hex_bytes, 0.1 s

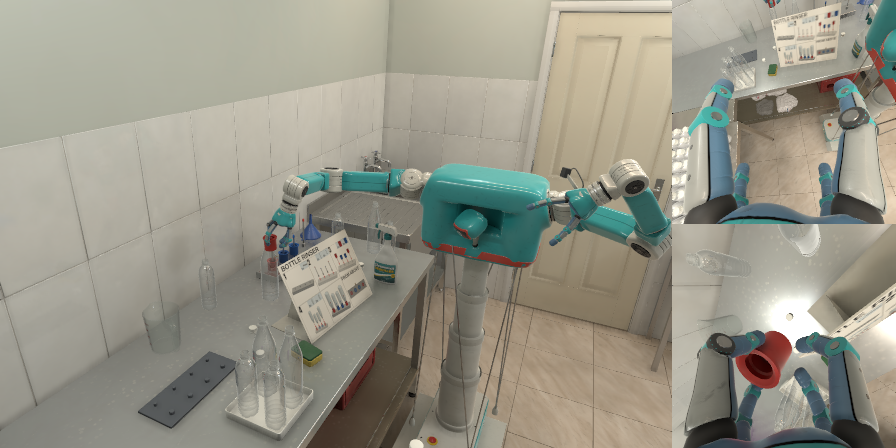R -201 699 1500, -34 94 -2, 72 24 -65, 48, tips 0 -36 123, 26 0 121, 0 26 121, -37 0 123. L 558 464 1136, -69 67 28, 5 -34 94, 126, tips 0 73 123, 73 0 123, 0 -73 123, -73 0 123. Base. Camera 1041, 1 39 92, 100 -1 0

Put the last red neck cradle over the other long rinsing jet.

80080080080080080097A8008008008008008008008008007F280080E8008008008008008000008008008008008008008008008008008008006658017FD
